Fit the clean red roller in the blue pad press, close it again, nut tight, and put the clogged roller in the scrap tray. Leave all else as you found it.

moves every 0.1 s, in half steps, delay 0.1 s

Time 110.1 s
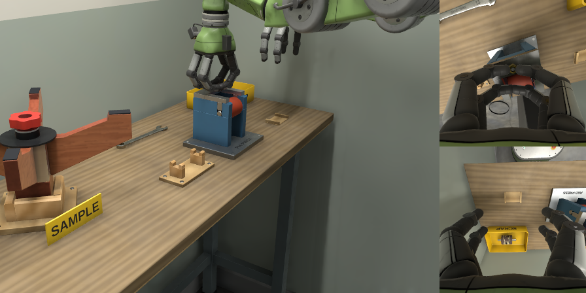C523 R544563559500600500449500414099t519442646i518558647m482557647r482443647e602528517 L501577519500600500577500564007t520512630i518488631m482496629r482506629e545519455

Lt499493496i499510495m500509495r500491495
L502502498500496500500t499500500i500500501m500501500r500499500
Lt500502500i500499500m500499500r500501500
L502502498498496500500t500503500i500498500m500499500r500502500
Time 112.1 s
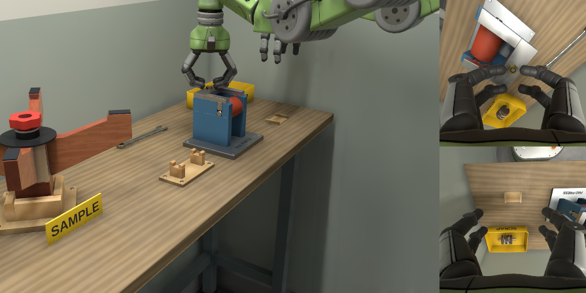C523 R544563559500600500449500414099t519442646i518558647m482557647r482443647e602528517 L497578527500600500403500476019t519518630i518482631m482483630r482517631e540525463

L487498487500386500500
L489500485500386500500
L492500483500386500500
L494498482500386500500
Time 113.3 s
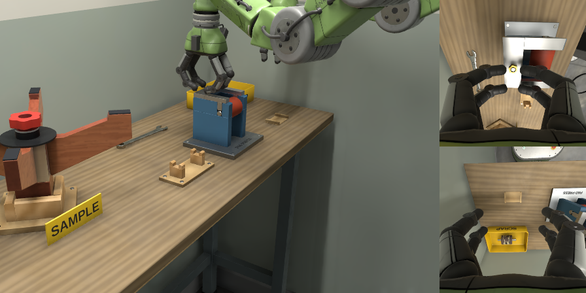C523 R544563559500600500449500414099t519442646i518558647m482557647r482443647e602528517 L497578518500600500592500461019t519518630i518482631m482483630r482517631e541534457

L500498498
hold
Lt500497500i500503500m500502500r500497500
Lt500495500i500505500m500504500r500495500
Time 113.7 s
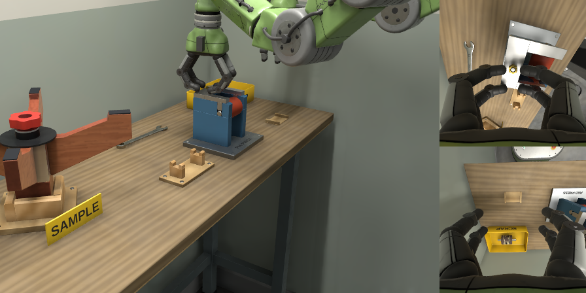C523 R544563559500600500449500414099t519442646i518558647m482557647r482443647e602528517 L497578518500600500594500466019t519518630i518483631m482483630r482517631e541533458

Li500505500r500495500
Lt500496501i500505500m500504501r500495500
L502498498t500502501i500505500m500504501r500495500
Lt500502500i500500499m500505500r500495500
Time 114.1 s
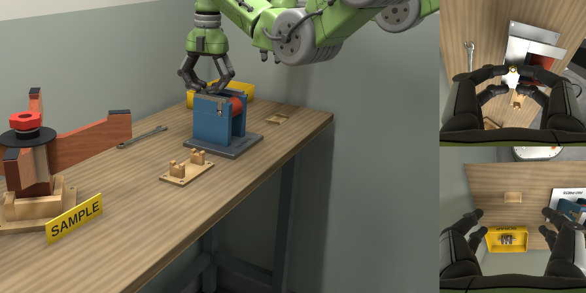C523 R544563559500600500449500414099t519442646i518558647m482557647r482443647e602528517 L497578518500600500594500466010t519513631i518487631m482488631r482512631e541533458

Lm500505500r500495500
Li500499499m500505499r500495499
Lt500499499i500502499m500501499r500499499
Lt500491495i500513493m500511492r500489492
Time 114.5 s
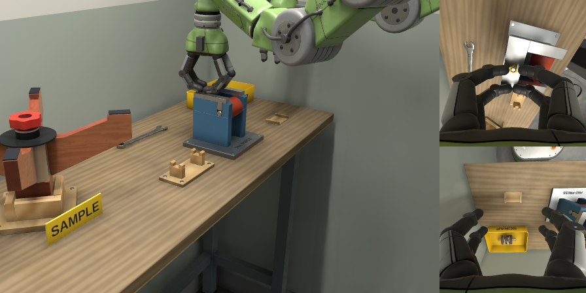C523 R544563559500600500449500414099t519442646i518558647m482557647r482443647e602528517 L497578518500600500594500466012t519515631i518487630m482493631r482507631e541533458

Lt500483490i500524484m500521483r500479483
Lt500480486i500529476m500527476r500473476
L500498498500508500500t500481487m500526478
L494500503500548500500t499480486i500531475m500526478
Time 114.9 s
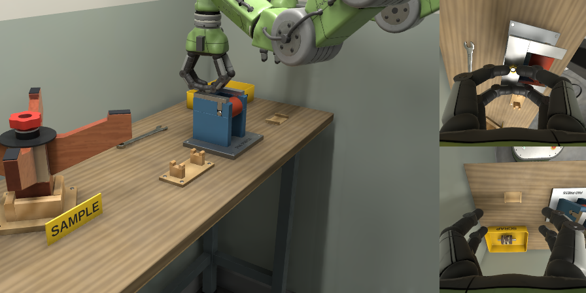C523 R544563559500600500449500414099t519442646i518558647m482557647r482443647e602528517 L497578518500600500594500465007t519511629i518488630m482495628r482505628e541533458

L489500507500592500500
L489500511498612500500
L489500511498616500500
L493500513500616500500
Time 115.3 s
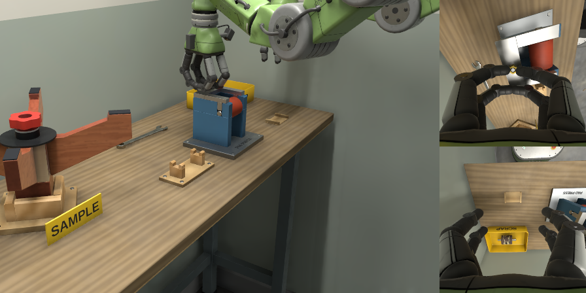C523 R544563559500600500449500414099t519442646i518558647m482557647r482443647e602528518 L494577520500600500551500414007t517512630i518488631m482495628r482505629e539530460

L495500514502616500500
L499500516500616500500
L503500516500616500500
L507500513502616500500
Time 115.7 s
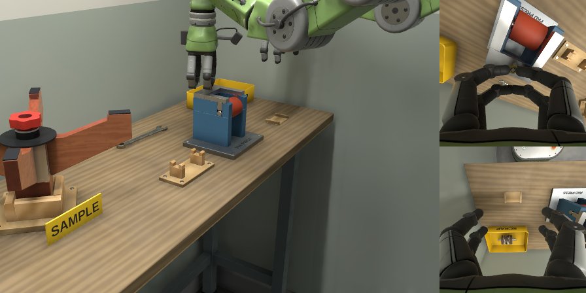C523 R544563559500600500449500414099t519442646i518558647m482557647r482443647e602528517 L494577524500600499467500406007t517512630i518488631m482495628r482505629e538527463

L511500511502616500500
L513502509500616500500
L517502507500616502500
L518500502502616500500
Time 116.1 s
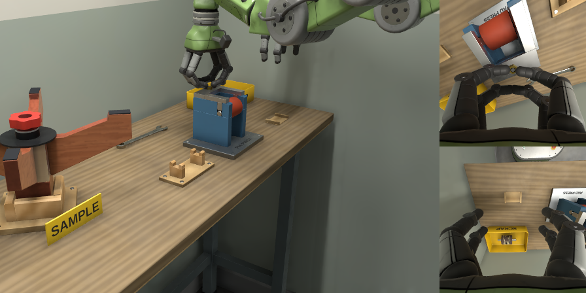C523 R544563559500600500449500414099t519442646i518558647m482557647r482443647e602528518 L497577526501600499407500464007t517512630i518488631m482495628r482505629e540525463

L518502498502616500500
L518502494500616500500
L517502490500616500500
L515502489502616500500
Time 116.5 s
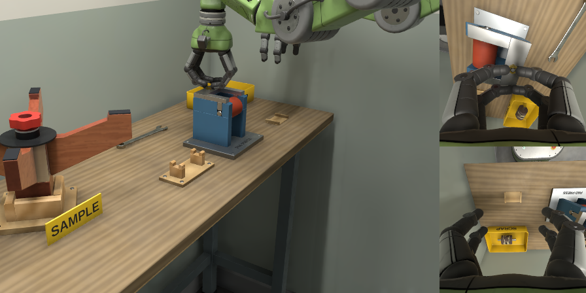C523 R544563559500600500449500414099t519442646i518558647m482557647r482443647e602528518 L500577526500600499412500548007t517511630i518488631m482495628r482505629e542525462

L513502485502616498500
L511502483500616498500t502481486i499531474r500473478
L506502481500616500500i499531474
L502502480500618500500i499531473
